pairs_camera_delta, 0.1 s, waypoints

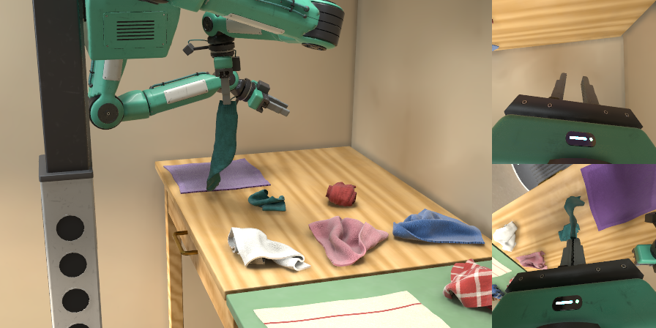R -53 -175 1961, 8 96 28, -4 -28 96, 2. L 117 -168 2210, 87 39 32, -9 -51 86, 30. Base. Camera 846, 0 -95 -30

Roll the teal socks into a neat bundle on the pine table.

R: position x=-4 y=+36 z=-6 rotation rx=+0.8 ry=+1.8 rz=-0.3 grip=+1 | L: position x=+0 y=+0 z=+0 rotation rx=+0.6 ry=+0.0 rz=+0.3 | base forward=+0 left=+0 turn_left=+0.0
